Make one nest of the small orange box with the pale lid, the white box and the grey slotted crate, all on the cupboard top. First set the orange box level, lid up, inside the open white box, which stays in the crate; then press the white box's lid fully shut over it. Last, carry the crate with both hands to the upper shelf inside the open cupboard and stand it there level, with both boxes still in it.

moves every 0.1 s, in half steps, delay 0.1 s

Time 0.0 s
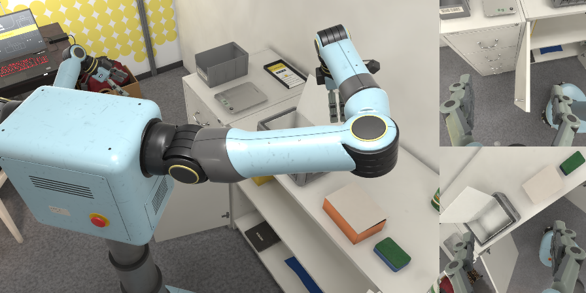C545 R572671458525595519491522403104e559622367 L395722558564575517528498404104e346705474

hold
R500504500 L499504498
R500518500e500520500 L499518498e500518500
R499536498e502542499 L500538500e500536500
R499550498e503562501 L500552500e500548500
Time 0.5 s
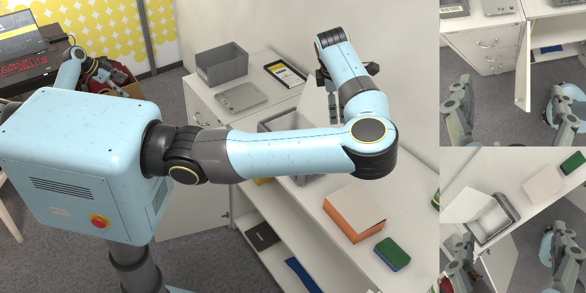C545 R572674458525595519491522403104e559624367 L394725558564575517528498404104e346706474

R500554500e505568502 L500554500e501548497
R500548500e503556501 L499546498e499546498
R499540498e500548500 L500540500e500544500
R499530498e497530499 L500530500e500542504
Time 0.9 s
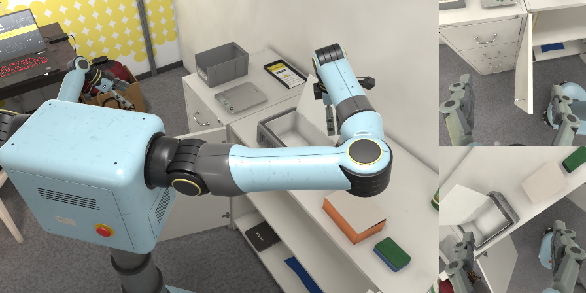C545 R572684458525595520491522403104e560636367 L395736558564575517528498404104e346716473

Re497516499 Le499526503
hold
R499498498
hold
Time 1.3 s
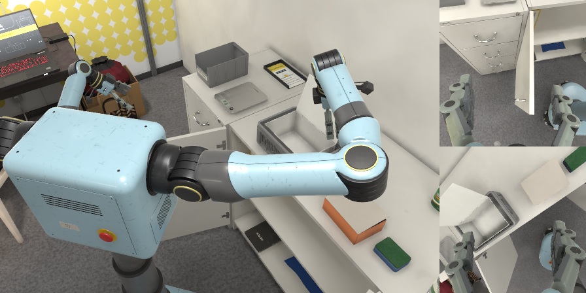C545 R572687458525595520491522403104e559640367 L395738558564575517528498404104e346721474

hold
hold
R503510496498502501500
R507536487493510499500
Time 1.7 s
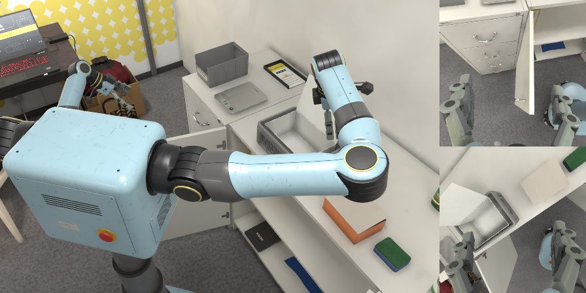C545 R572688458525595519491522403104e559641367 L395739558564575517528498404104e346721474

R513574473487522500500
R517606459481532499500e514596509
R515624447478538496500e510618510 Le500502500
R508626439477542494500e501616506 Le499502498
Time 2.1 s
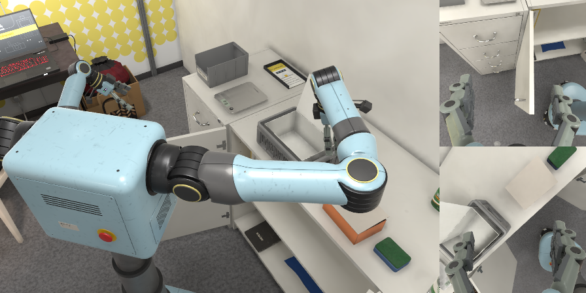C545 R575704452528596506475513404104e561652369 L395739558564575517528498404104e346721474

R498612437479540491500
R492584447482532492500
R493550465488520495500
R496520484
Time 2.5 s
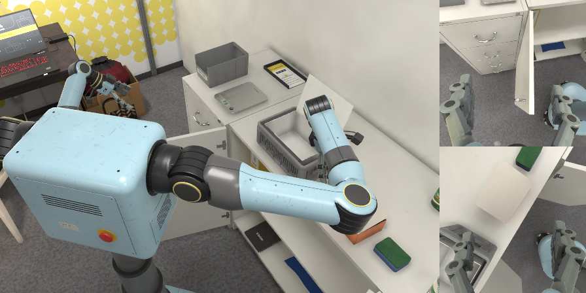C545 R575725441531594486453502412104e561673370 L395739558564575517528498404104e346721474

R499504494
hold
hold
R504514495502506495460
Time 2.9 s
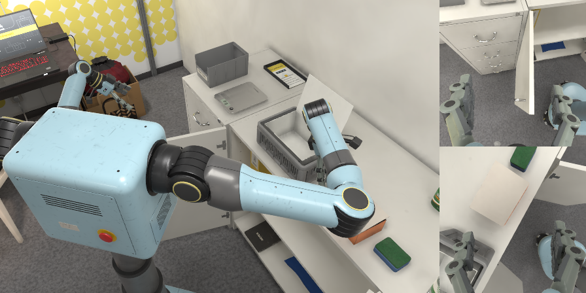C545 R575726440531594484451502413104e560676370 L395739558564575517528498404104e346721474

R510532493504512486460
R516554483507520478460
R519570476510528472460
R520578469513530466460
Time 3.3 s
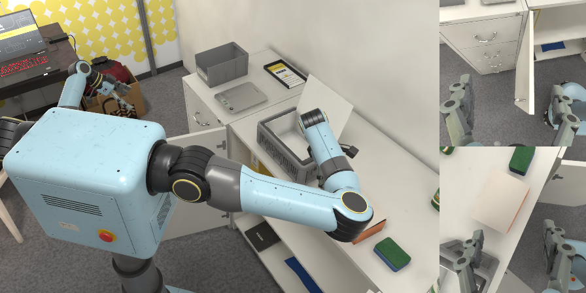C545 R578734438540590483443510419077e559678368 L395739558564575517528498404104e346721474

R517580464519530463460
R513574457520528462460
R509568454521526464460
R503560451525522466500
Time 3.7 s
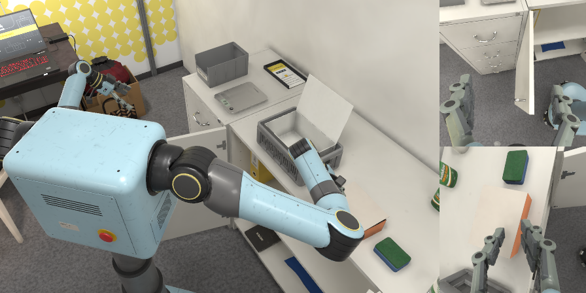C545 R581750430558580484433536435019e555688362 L395739558564575517528498404104e346721474

R499554448527518465500
R495544448528514467500
R490538451528512471500
R490526460523508479500
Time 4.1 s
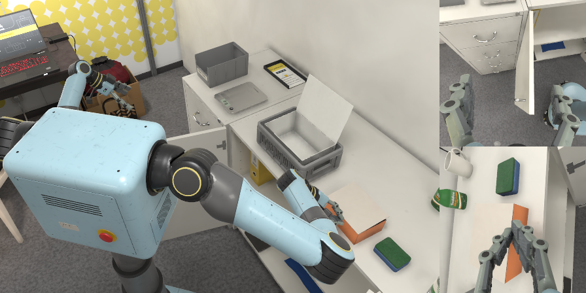C545 R581761420574567490437562453000e549694353 L395739558564575517528498404104e346721474

R491518471515506485500
R497508486
hold
R500498500500500500500
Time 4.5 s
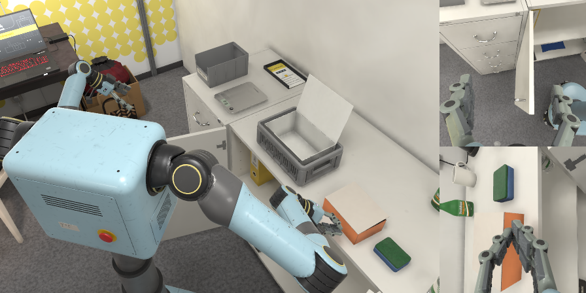C545 R580764415579561494442572462000e544697346 L395738558564575517528498404104e346721474

hold
hold
R512514498494496497500
R525528496487490493500
R535542493482486492500
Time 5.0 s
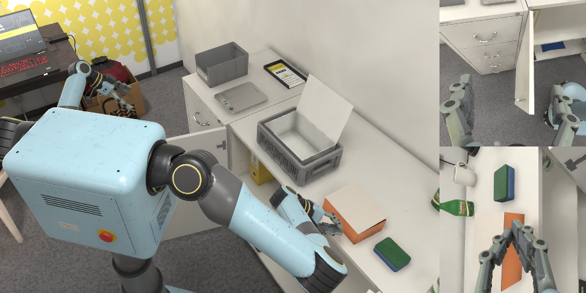C545 R581765415580560494443572461000e543699346 L395739558564575517528498404104e346721474

R539544493480484493500
R544534492486482494500
R548516492494480497500
R557504492497476499500
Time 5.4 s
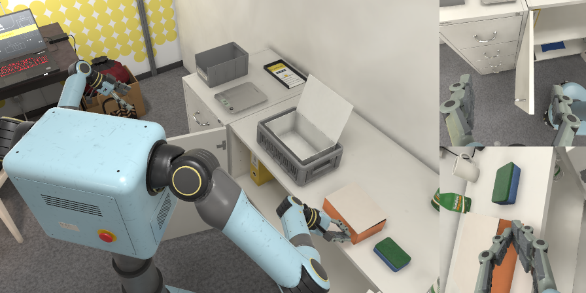C545 R589773414583555495451569447000e536707345 L395739558564575517528498404104e346721474

R568500495500474500500
R576498502500476500500
R581498511500478500500
R580498518500480500500
